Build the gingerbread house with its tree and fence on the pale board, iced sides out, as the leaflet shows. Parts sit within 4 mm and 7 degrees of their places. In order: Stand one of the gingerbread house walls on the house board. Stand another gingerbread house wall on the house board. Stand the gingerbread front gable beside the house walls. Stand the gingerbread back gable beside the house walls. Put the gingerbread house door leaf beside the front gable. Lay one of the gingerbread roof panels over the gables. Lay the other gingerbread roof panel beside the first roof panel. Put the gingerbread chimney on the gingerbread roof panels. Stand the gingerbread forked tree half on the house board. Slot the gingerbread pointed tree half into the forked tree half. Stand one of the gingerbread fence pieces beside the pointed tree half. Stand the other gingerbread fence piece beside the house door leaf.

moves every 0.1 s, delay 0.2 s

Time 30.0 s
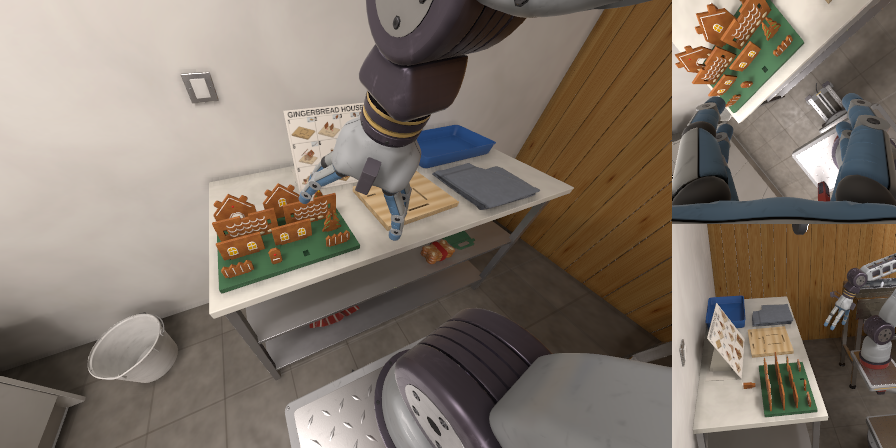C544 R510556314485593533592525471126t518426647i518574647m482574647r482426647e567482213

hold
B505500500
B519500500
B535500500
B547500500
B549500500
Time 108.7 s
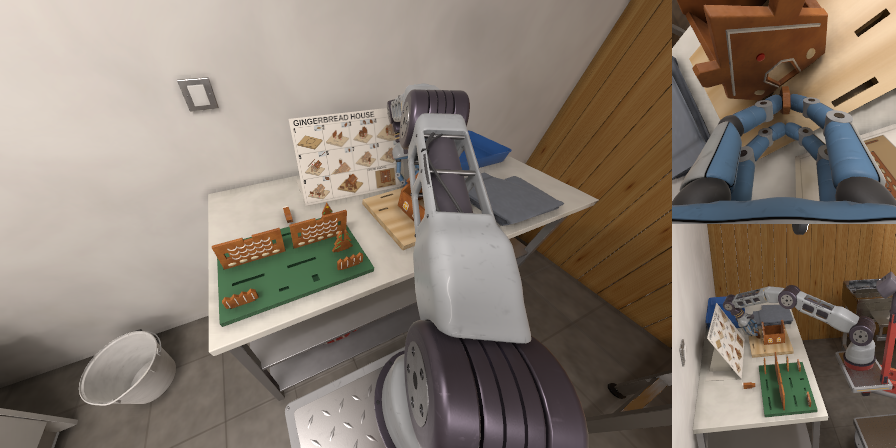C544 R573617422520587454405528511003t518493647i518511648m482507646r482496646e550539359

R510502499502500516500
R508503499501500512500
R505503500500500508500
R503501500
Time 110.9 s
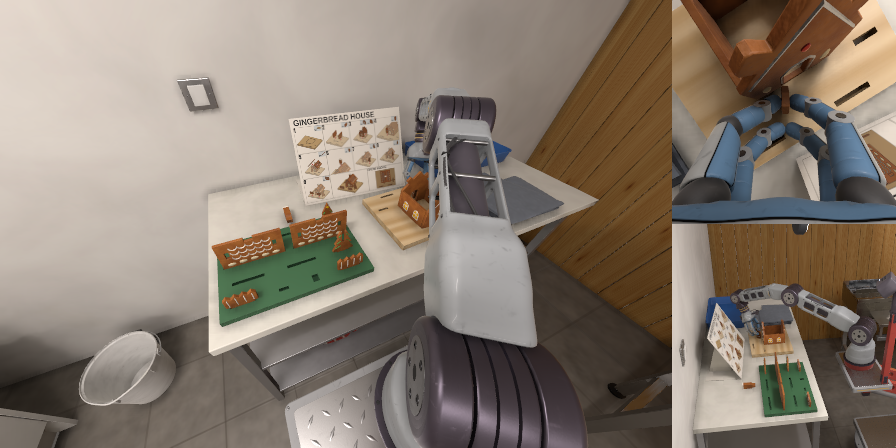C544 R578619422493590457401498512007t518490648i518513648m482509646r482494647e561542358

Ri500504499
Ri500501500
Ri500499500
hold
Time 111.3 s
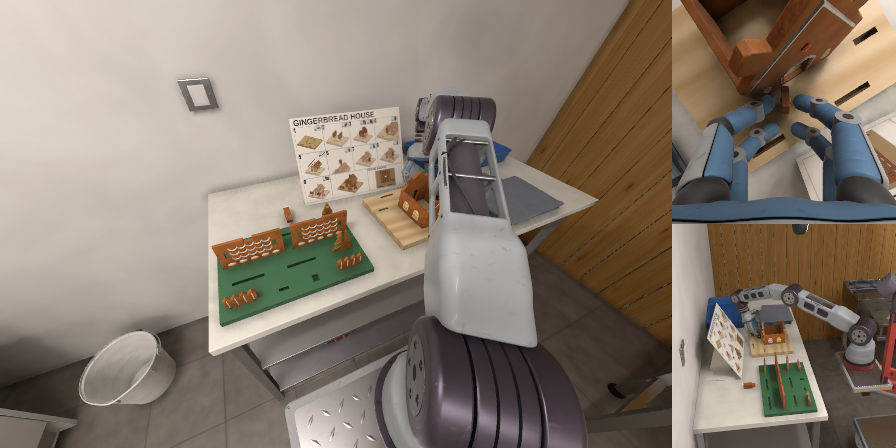C544 R578619422493590457401498512021t518482647i518519647m482517646r482484646e561542358

hold
R500492503
R500482507
R499472509500502500500
R497467508500504500500
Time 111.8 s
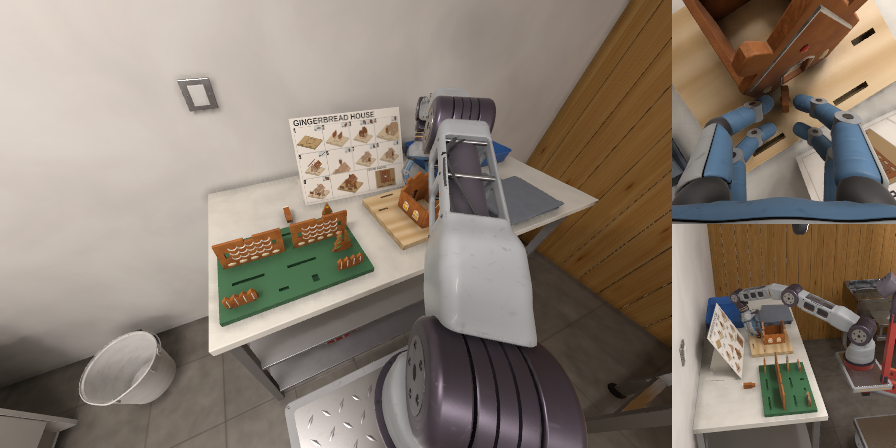C544 R578617422493590457401498512021t518481647i518518647m482518646r482482647e561542358

R490461501499507500500
R480460493498509500500
R468463483498512500500
R460471474498513501500
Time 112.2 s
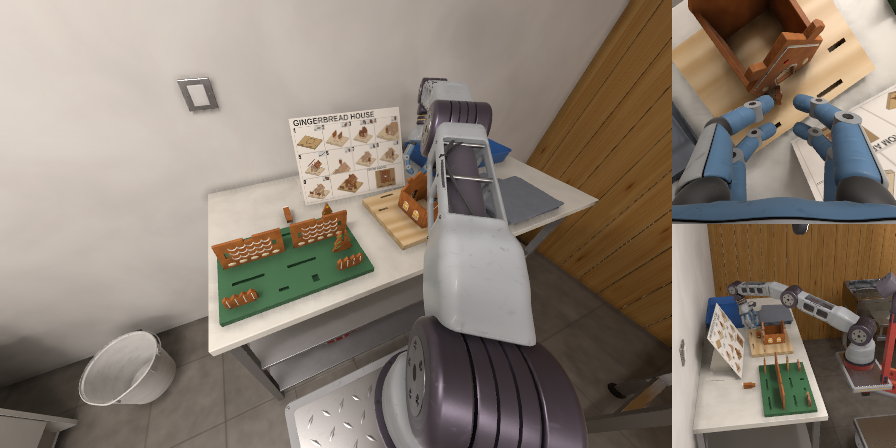C544 R576603424490590457402498519021t518481647i518518647m482518646r482482647e561544359

R455478468498515501500
R454485466497515501500
R454489465497516501500
R453491465498517501500
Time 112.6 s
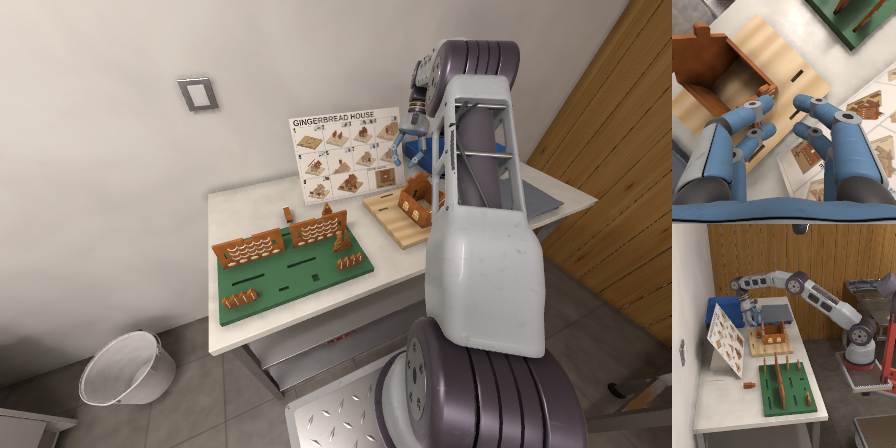C544 R559592414482589458407498537021t518481647i518518647m482518646r482482647e555521351

R453493464498517501500
R453495464497517502500
R454498463497517502500
R454499463498517502500
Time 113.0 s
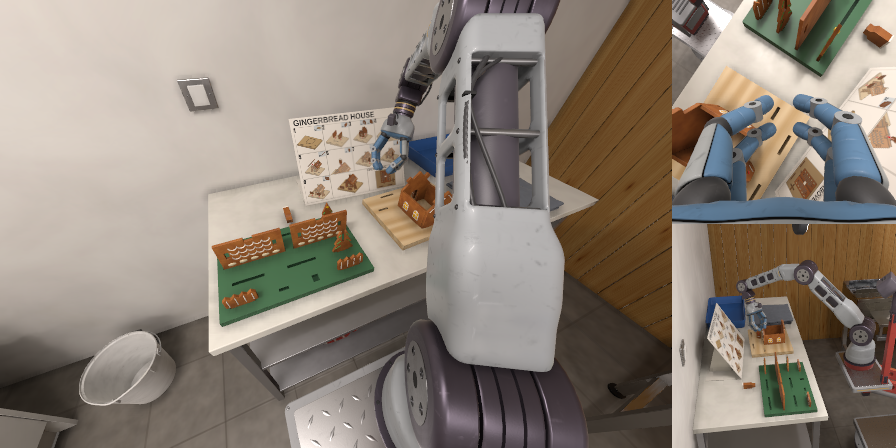C544 R539589400471587460418499557021t518481647i518518647m482518646r482482647e548502338

R453500463498517502500
R453502464498517502500
R453504464498516502500
R454505464498515503500
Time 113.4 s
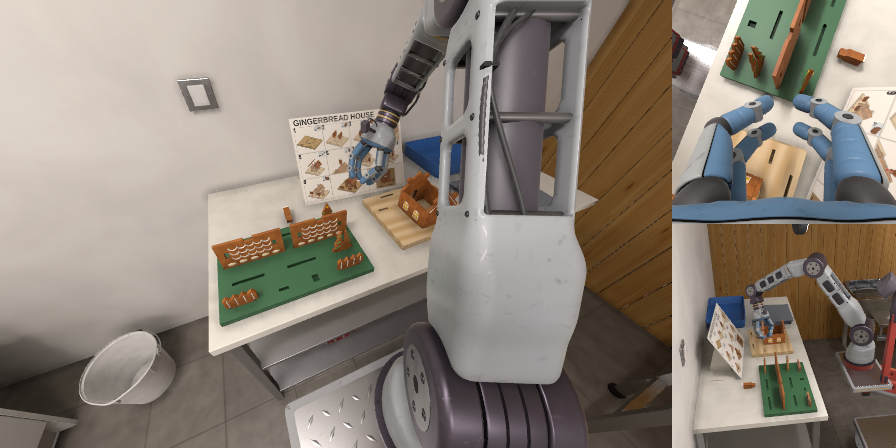C544 R520589385460585466434500575021t518481647i518518647m482518646r482482647e542490325

R455507465498514503500
R458509466499513502500
R463512470499510501500
R469513475499508501500
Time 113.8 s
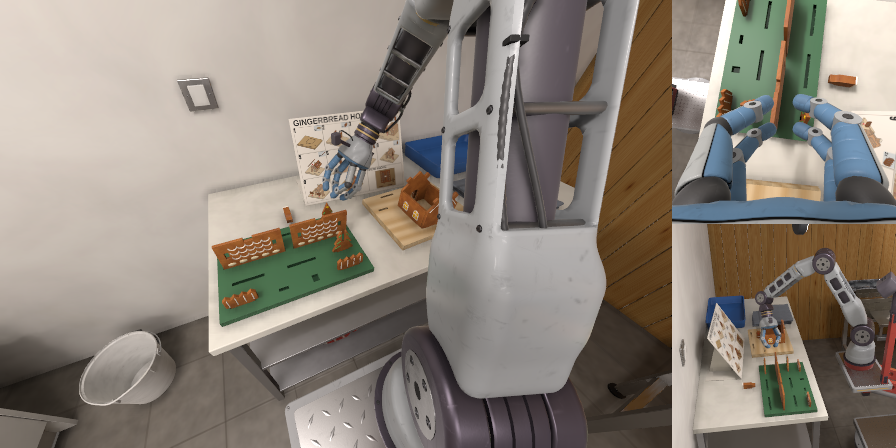C544 R501591371452583473451500587021t518481647i518518647m482518646r482482647e536482314

R477516483499507502500
R484516488500505501500
R492512494500503501500
hold
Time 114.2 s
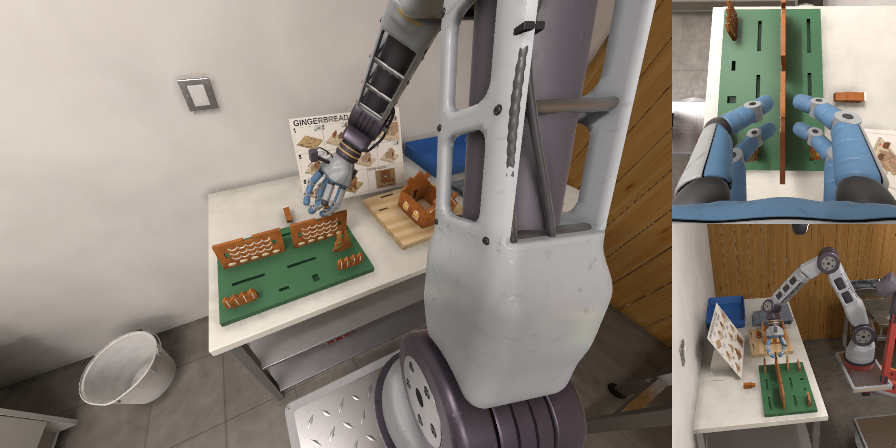C544 R489597362448582478462500592021t518481647i518518647m482518646r482482647e532479308

hold
hold
R500502500
R500505500499500500500
R500511500
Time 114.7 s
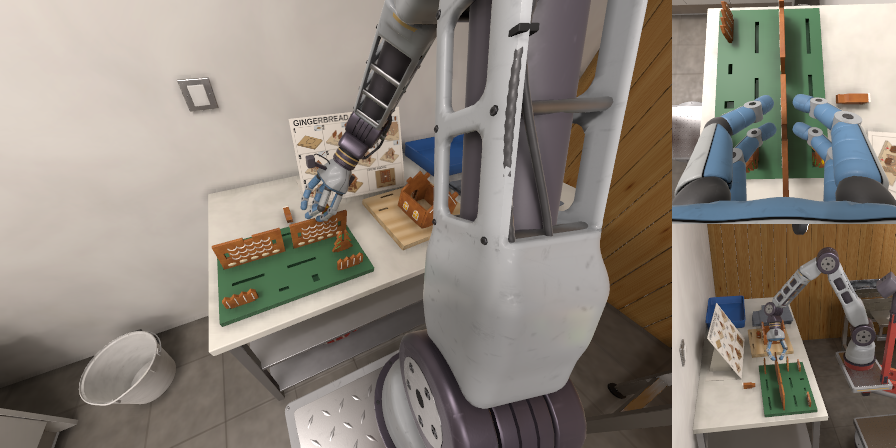C544 R488599361447582479463500593021t518481647i518518647m482518646r482482647e531480308

R500517501
R500520500
R500521500
R500521500
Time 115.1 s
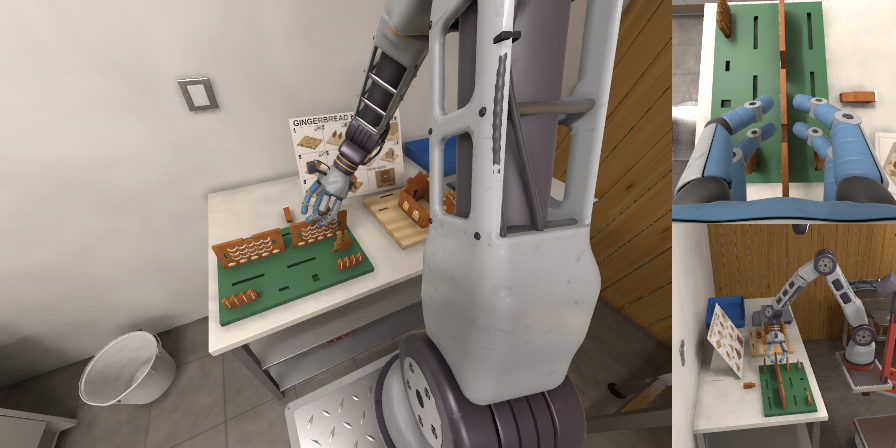C544 R488604362447582478463501593021t518481647i518518647m482518646r482482647e531481312

R500521500
R500515500
R500510500
hold
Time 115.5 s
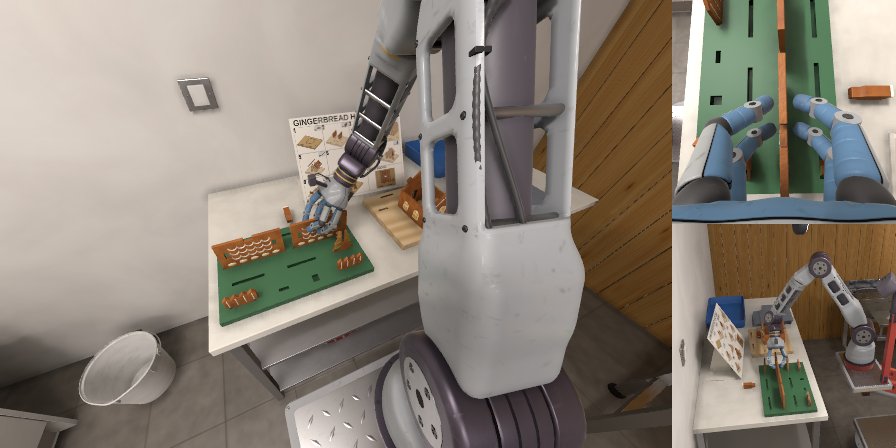C544 R488612361447582478463501593021t518481647i518518647m482518646r482482647e530485317

R500502500
hold
hold
hold
Rt500504500i500496500m500497500r500503500
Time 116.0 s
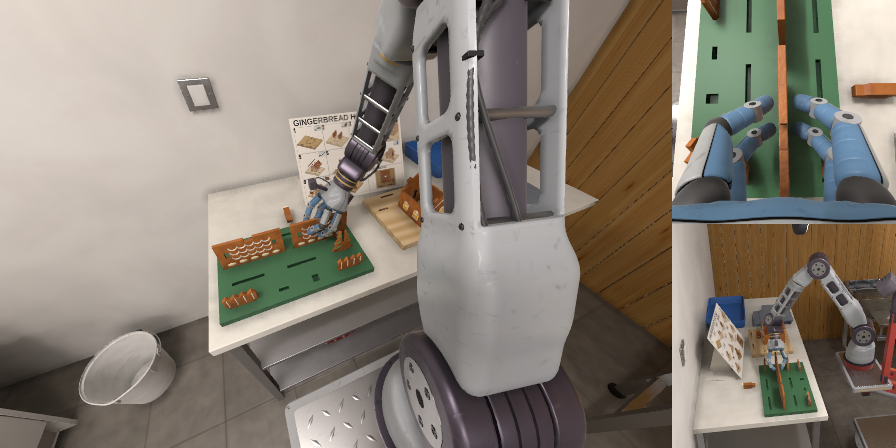C544 R488614361447582478463501593021t518481647i518518647m482518646r482482647e530486319

Rt500505500i500494500m500496500r500505500
Rt500505500r500505500
Rt500505500i500494500m500496501r500505500
Rt500505500i500494500m500496501r500505500
Rt500505500i500494500m500495500r500505500
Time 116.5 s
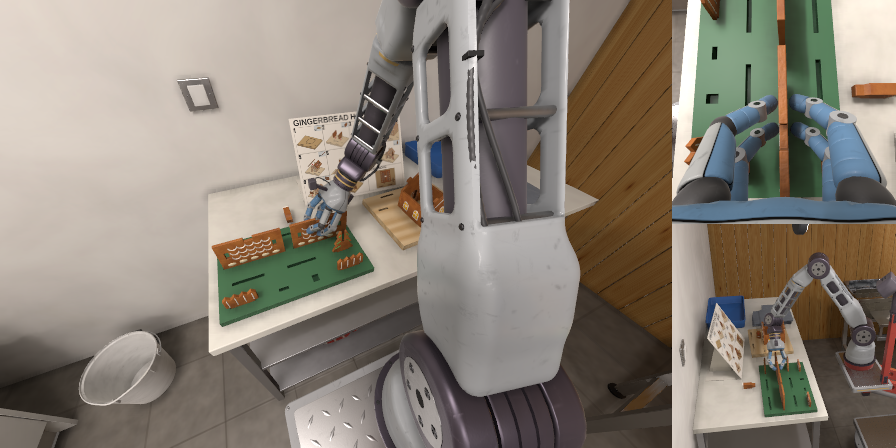C544 R488614361447582478463501593010t518487647i518513647m482515646r482487647e530486319

Rt500501500i500499500m500494500r500505500
Ri500499499m500494500r500500499
R500500500t500504498i500492497m500495498r500505498
Rt500509496i500487494m500491495r500510495
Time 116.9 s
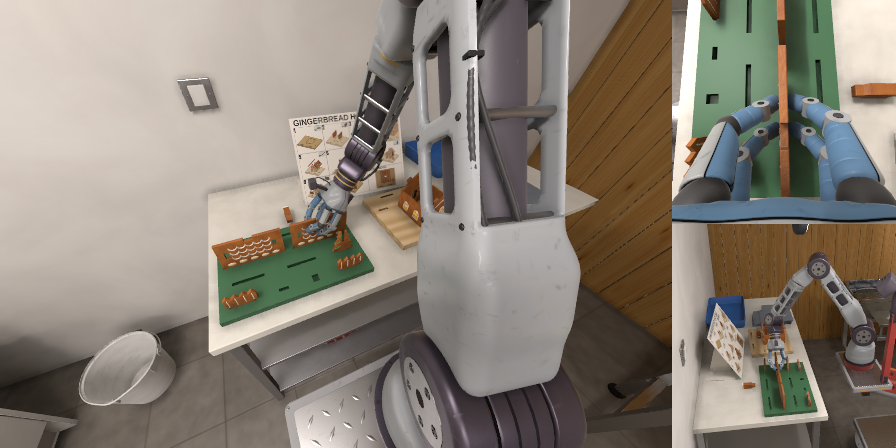C544 R488614361447582478463501593006t518489647i518511648m482511648r482490648e530486319

Rt500512495i500484493m500487493r500516493
hold
hold
Rt500510496r500514494
hold
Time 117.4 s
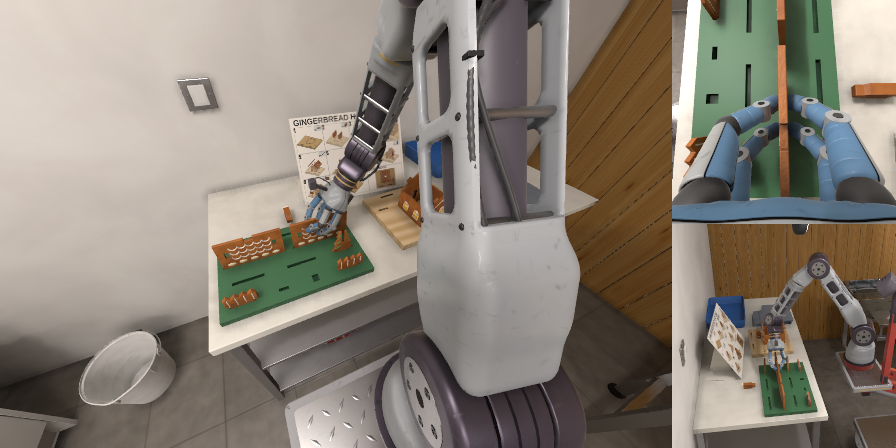C544 R488614361447582478463501593003t518490647i518509647m482510647r482491646e530486319

hold
R500493500
R500485500500499500500
R501476500503496499500
R502471500507493499500
R504463501510490498500
R509459502512488497500
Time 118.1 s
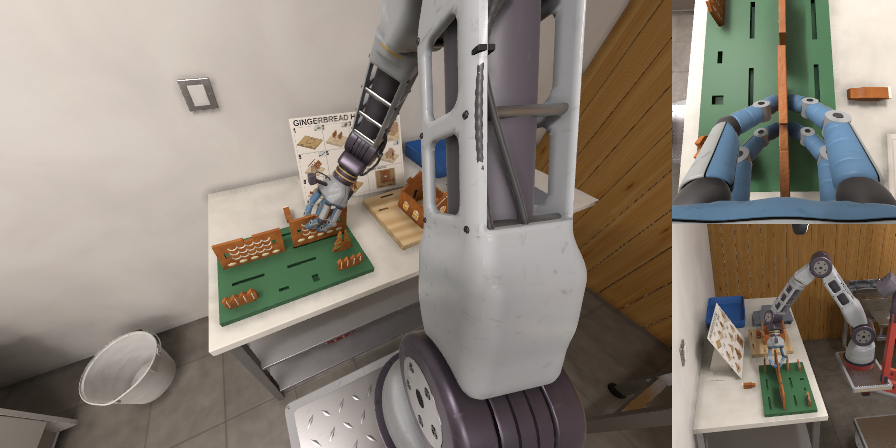C544 R488609361448582478461500592003t518490647i518509647m482510647r482491646e530484315

R516457505513487496500
R524458507514487495500
R532462511513487492500
R537465512512487490500
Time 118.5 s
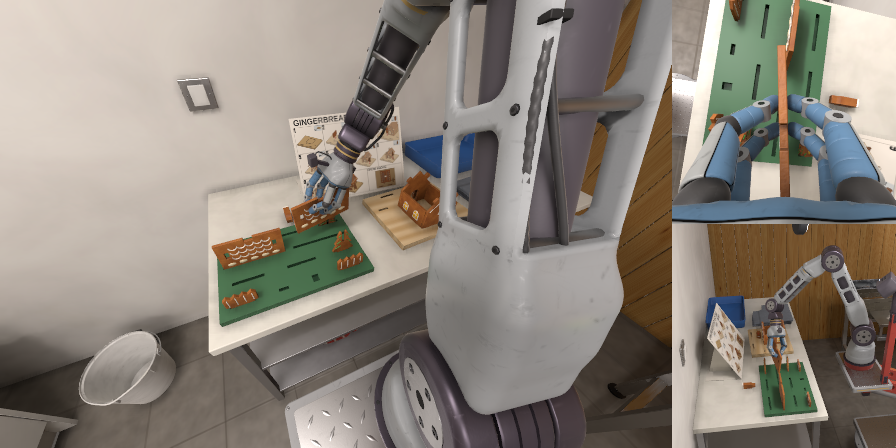C544 R492593362454587484447487584003t518490647i518509647m482510647r482491646e532476302

R541471514510487489500
R544475515509487487500
R545481517507487486500
R545484516506487485500
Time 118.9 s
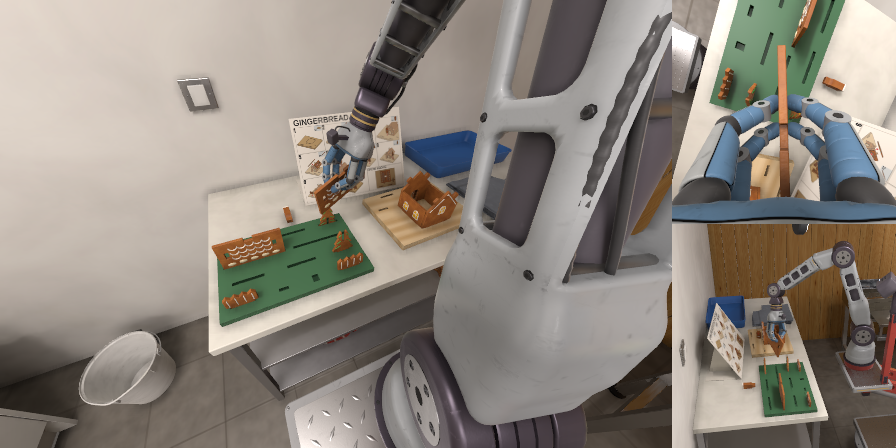C544 R506579367467594492431482570003t518490647i518509647m482510647r482491647e536472291

R545487516504487484500
R545489516502487483500
R545492517500487483500
R545494516499488483500
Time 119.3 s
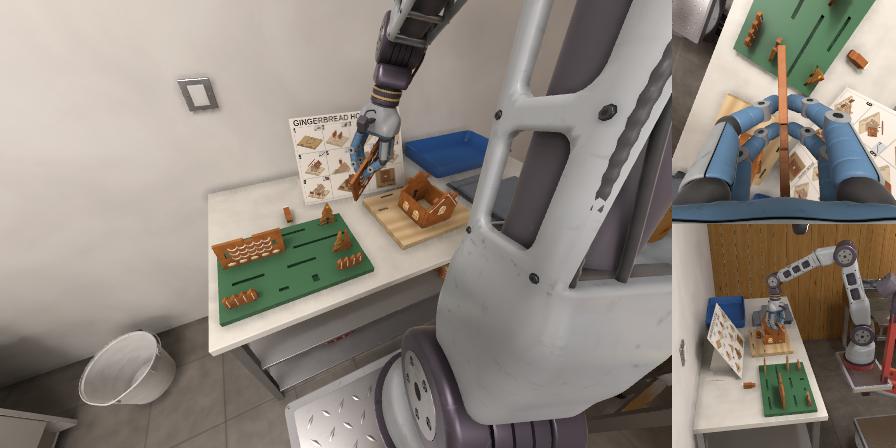C544 R525572374487599496417491555003t518490647i518509647m482510647r482491647e538472289

R544496516498489483500
R544497517496489482500
R544500517495489482500
R545502517494490482500
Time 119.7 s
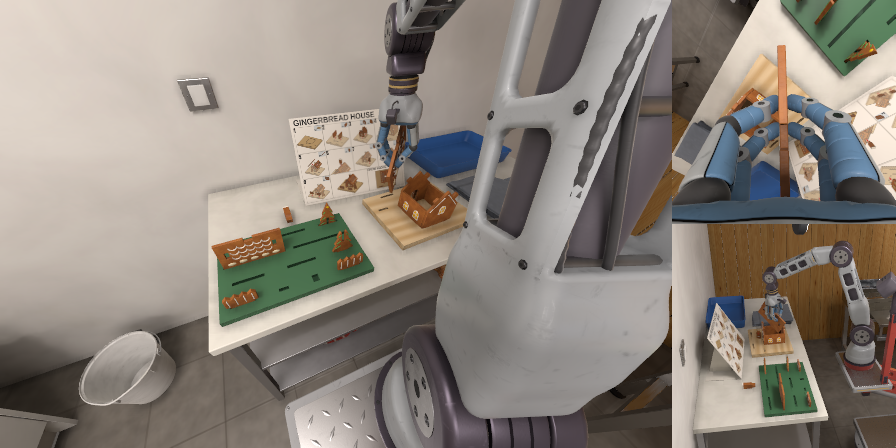C544 R544569380511599495409512540003t518490647i518509647m482510647r482491646e539473294

R545504517493491483500
R545506517492491483500
R546508517490492483500
R546511517489492483500
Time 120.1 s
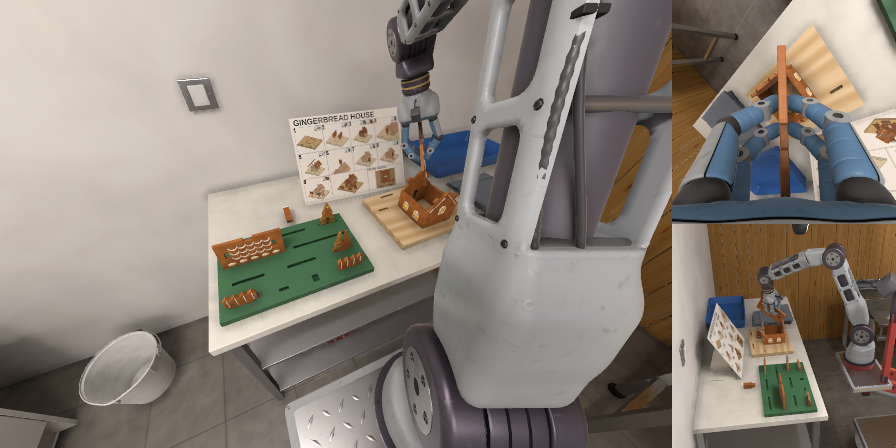C544 R563569386535593490410536524003t518490647i518509647m482510647r482491646e540477303

R546517518488493484500
R544522516488493485500
R537530514486493486500
R527535509485493488500
